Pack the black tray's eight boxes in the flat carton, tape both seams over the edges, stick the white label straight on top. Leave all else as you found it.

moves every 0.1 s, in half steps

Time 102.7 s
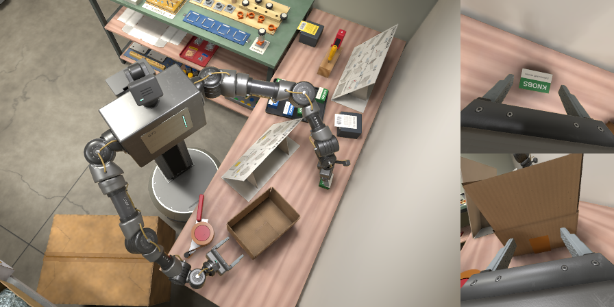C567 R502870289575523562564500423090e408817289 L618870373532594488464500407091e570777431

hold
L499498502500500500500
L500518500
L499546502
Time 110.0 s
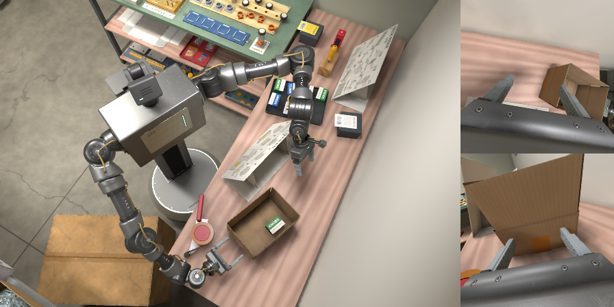C567 R501870290575523563564500423090e408817290 L579817368524585453438476425090e569759461

L574528630496486505500
L571532631497486507500
L568536634498486508500
L566540633501486507500
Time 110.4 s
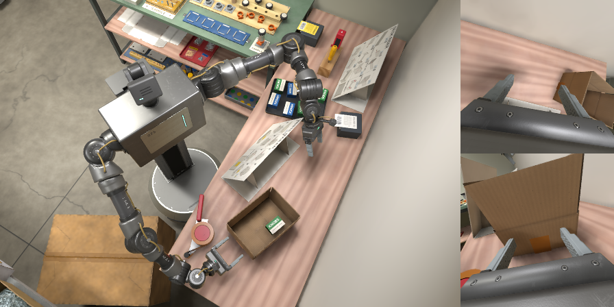C567 R501870290575523563564500423090e408817290 L593823393525585453446471421090e562767485

L560546635503486508500
L556550635505486509500
L549556636506486511500
L542560637508486511500
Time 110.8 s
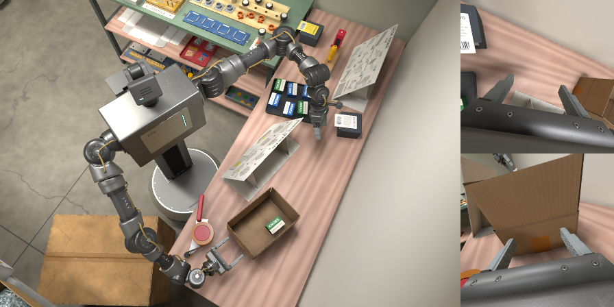C567 R501870290575523563564500423090e408817290 L603831415524587456454470416090e554773499

L532566639512484512500
L521570638516484514500e473516529
L509574637520484518500e480514519
L495578633524482520500e488512512
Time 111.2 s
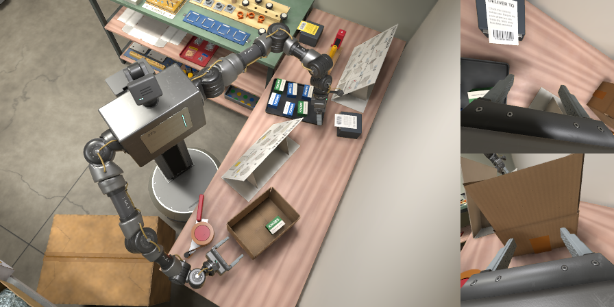C567 R501870290575523563564500423090e408817289 L609844441520592465465473410090e549776505

L476582630530482521500
L459586629534480522500
L442586623536482526500
L438582612536482526500
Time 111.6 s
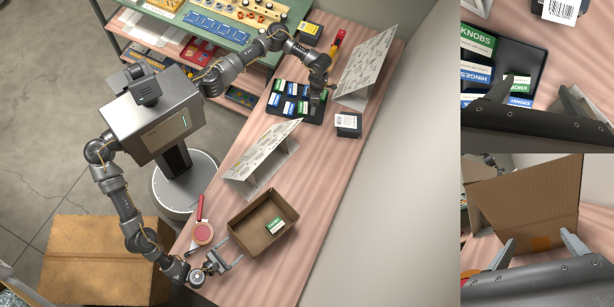C567 R501870290575523562564500423090e408817290 L603862468507599488481489402090e548776507

L454554574527488517500
L479524534
hold
hold
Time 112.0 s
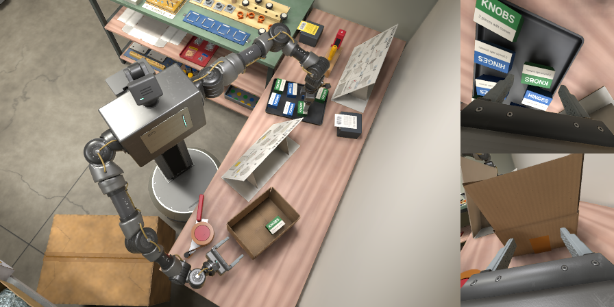C567 R501870290575523563564500423090e408817290 L597869478500600500486500401090e549776506

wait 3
L501500498
L501500498
hold
hold
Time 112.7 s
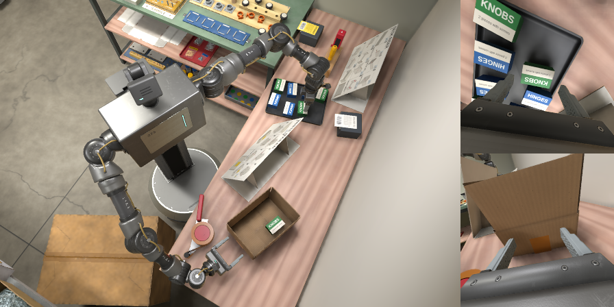C567 R501870290575523563564500423090e408817290 L598869478500600500486500401090e549776505

L498530499
L498558499
L498572499
L500562500500498500500
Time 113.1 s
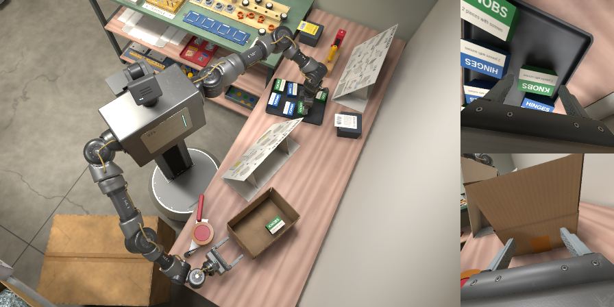C567 R501870290575523562564500423090e408817290 L597879478500600500486500401090e551776503

L500546500
L498530499
L498514499
hold
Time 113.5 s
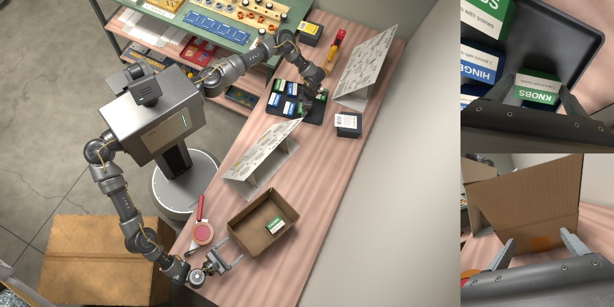C567 R501870290575523562564500423090e408817290 L597884478500600500487500401090e554777499

hold
L500500500500500500485
hold
hold
hold
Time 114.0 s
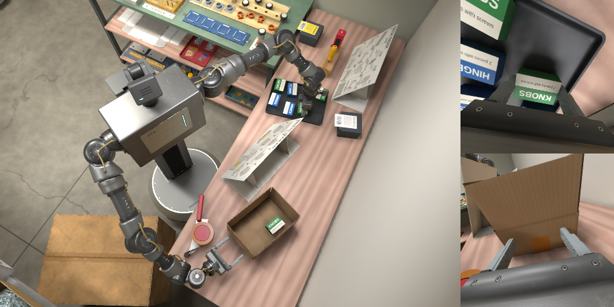C567 R501870290575523563564500423090e408817290 L597884478500600500487500401079e554777499

hold
L500500500500500500495
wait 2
L505450494498502499500
L517404484497502496500
L542382458493506492500
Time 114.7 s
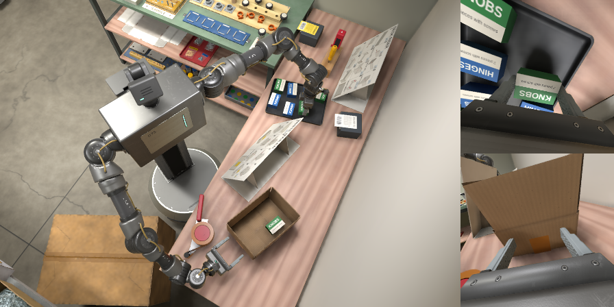C567 R502870290575523563564500423090e408817290 L599877476501600499486499401078e551776502

L563396432489508486500
L586408408486512482500
L592414399484512482500
L585420394484512482500
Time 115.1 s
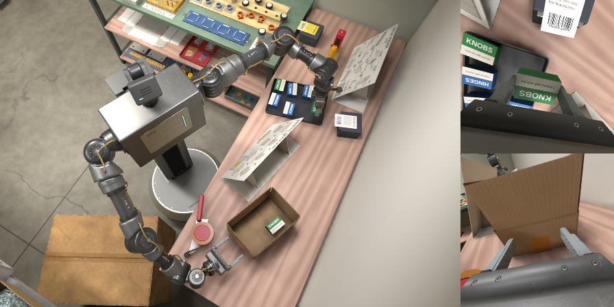C567 R501870290575523562564500423090e408817290 L612858461510599490479493402078e555774498

L572422390484512482500
L556424381486514482500
L543426372487514485500
L526432364490514489500e532476438
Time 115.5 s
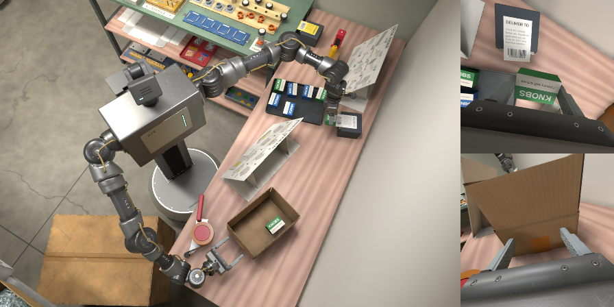C567 R501869290575523562564500423090e408817290 L624844439519596480470486406078e561772488

L516436359492514489500e530474432
L498442358493514492500e528472431
L487448359493514492500
L473452357494514495500
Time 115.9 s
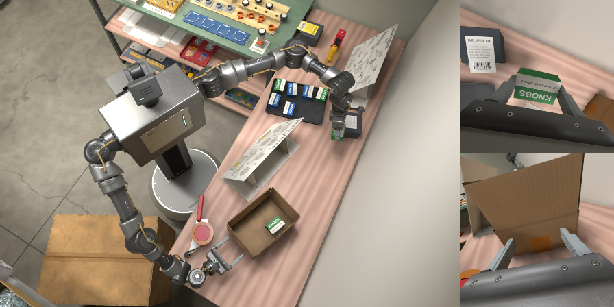C567 R501870290575523563564500423090e408817290 L624833413523594473461483410078e566767474

L463460359497514496500
L452466358499514497500
L445472359501514498500
L437476362500514500500
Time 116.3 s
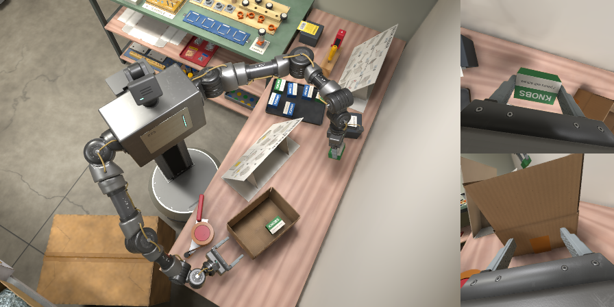C567 R501870290575523563564500423090e408817290 L616827386522593470452484414078e570763459

L429478365502514501500e506466403
L422484370502514501500e500460402
L417486372504516502500e494460395
L410492376505516504500e487462392
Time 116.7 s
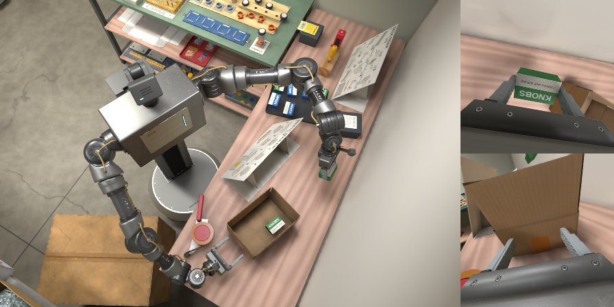C567 R501870290575523563564500423090e408817290 L602824361519593470444485418078e570757440

L407494379505514504500
L402498383507514503500
L396502387507514503500e467474383
L390506391509516504500e457472380
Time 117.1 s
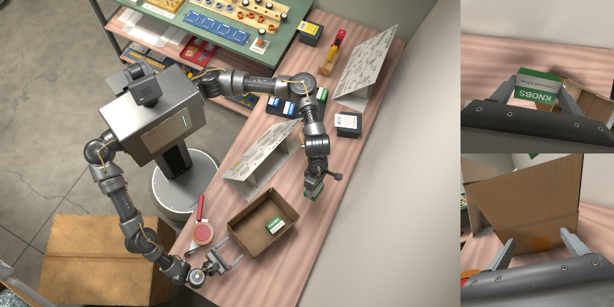C567 R501870290575523563564500423090e408817289 L586823342514595472438486423078e565752418

L388510396508514506500e452480382
L381514404510514507500
L378520412513514506500e434488383
L374526421514514507500e426492385
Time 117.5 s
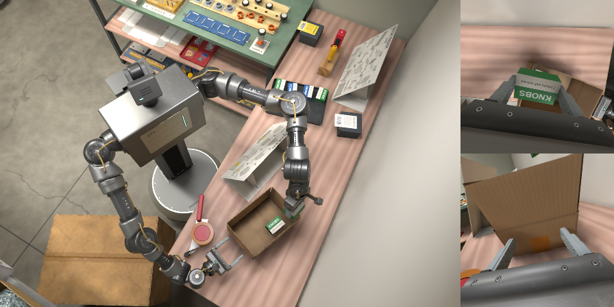C567 R501870289575523562564500423090e408817290 L564825323508597477432489428078e555749396

L370530428515514505500
L366538446517514506500
L365546463519512507500
L372560486520510505500e428520424
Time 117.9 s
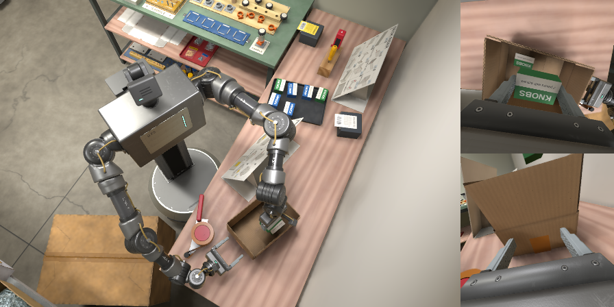C567 R501870289575523563564500423090e408817290 L536833310502599489425495434078e540751377

L385572501520510505500e435526436
L415594506514508502500e454546452
L449614505508504502500e474572466
L480632504e488594479
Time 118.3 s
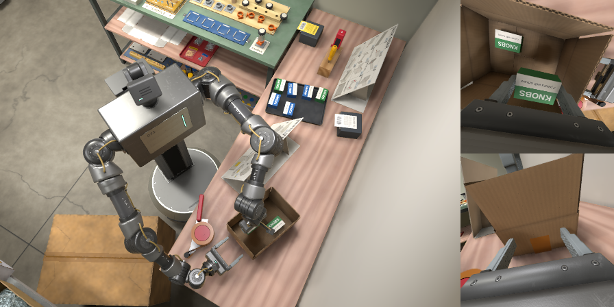C567 R501869290575523563564500423090e408817290 L519850310501600499422500437078e530759367

Re500500500 L494636504501500503500
L496628509
L490608511
L489586515
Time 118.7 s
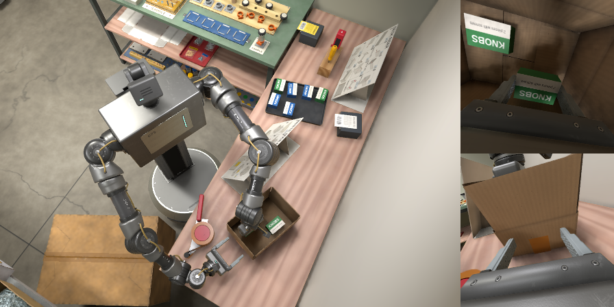C567 R501870289575523563564500423090e408817290 L517874312499600500422500437078e529776365

L492558507498500499507
L498534504
L499522502500500500512
hold
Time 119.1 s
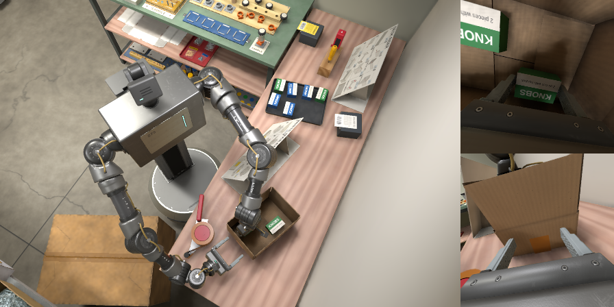C567 R501870290575523563564500423090e408817290 L516883313500600500422499437090e528782365

hold
hold
hold
hold
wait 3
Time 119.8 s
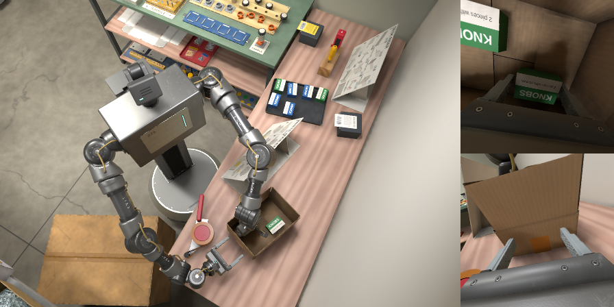C567 R501870290575523563564500423090e408817290 L516883313500600500422500437090e528783365

L500448500
L501396498
L505356494
L506356496501500498500
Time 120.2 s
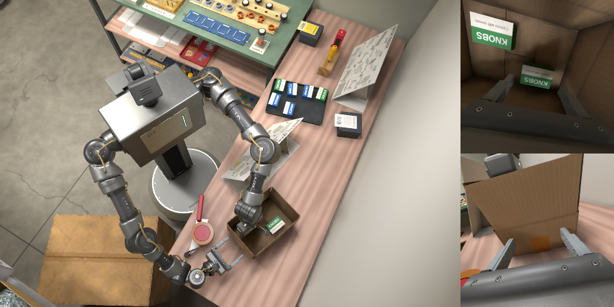C567 R501870290575523563564500423090e408817290 L517865312500600499422499437090e531772366

L518360500499498497500
L532372511498494495500
L563390530494488489500e537410548
L590408549490484484500e552412569
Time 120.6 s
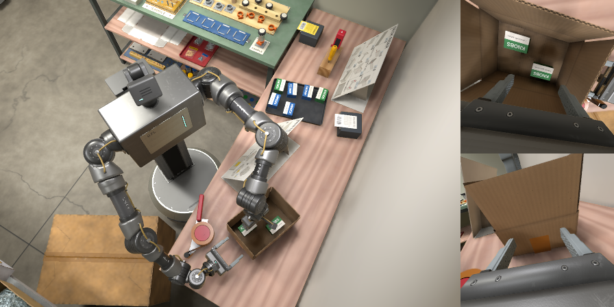C567 R501870289575523563564500423090e408817290 L525842315505600497425502433090e535755372

L612426568487482481500e566426586
L615444581489482481500e571448598
L617456590489484481500e570464604
L615466594491486482500e566472609
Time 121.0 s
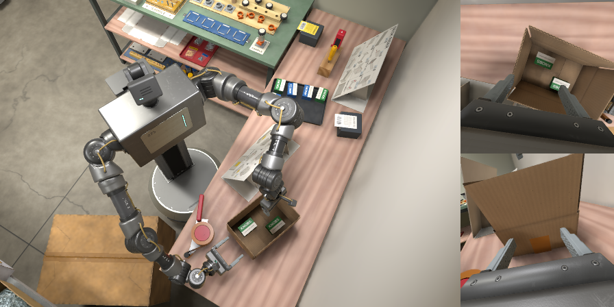C567 R501870290575523563564500423090e408817290 L547831330518598490434504425090e548743389

L614472600491488482500e562480613
L612476604491488482500e557488618
L609482607490488484500e552494624
L605488609492488485500
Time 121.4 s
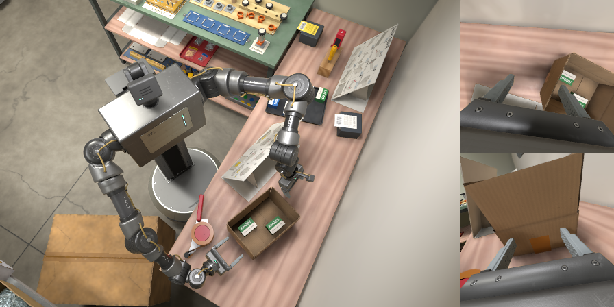C567 R501870290575523563564500423090e408817290 L566827347528595486440506421090e560741411

L604490613492488485500
L600494616491490487500
L595498618491490487500
L591502622491490487500
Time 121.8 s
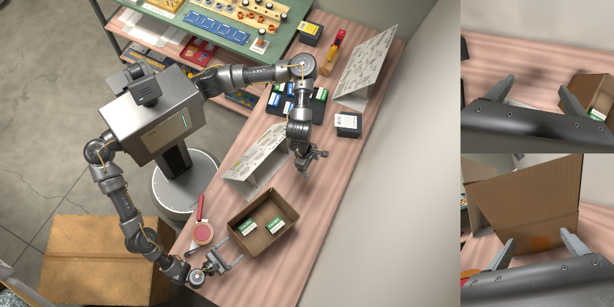C567 R501870290575523563564500423090e408817290 L587826371538590482446506416090e567744437

L589504626493490488500
L585508629492490489500
L576514629493490492500
L570520633493490492500
